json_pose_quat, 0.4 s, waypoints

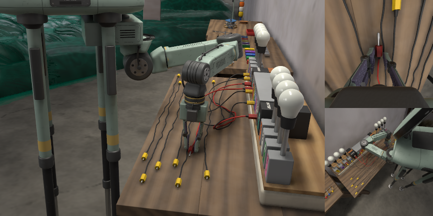R 337 -348 22, 0 0 -100, -88 48 0, 22. Base. Camera -55 -1389 588, 25 90 -37, 97 -26 2
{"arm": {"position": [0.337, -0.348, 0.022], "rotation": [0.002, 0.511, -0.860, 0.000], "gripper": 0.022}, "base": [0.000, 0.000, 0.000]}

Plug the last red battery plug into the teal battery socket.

{"arm": {"position": [0.338, -0.348, 0.021], "rotation": [-0.002, 0.513, -0.858, -0.001], "gripper": 0.000}, "base": [0.000, 0.000, -0.001]}
